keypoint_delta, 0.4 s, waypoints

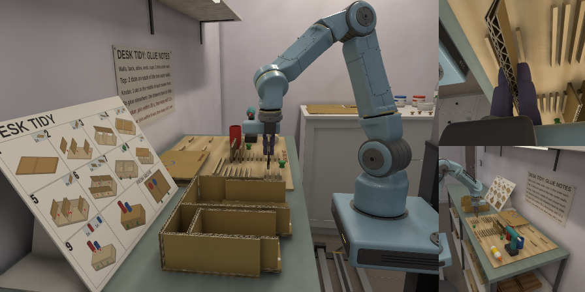R 139 253 867, 0 100 0, -99 0 16, 6. Base. Camera 1205, -1 26 96, 100 3 0

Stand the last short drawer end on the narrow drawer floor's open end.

R488470360494500502505500500 B500500500
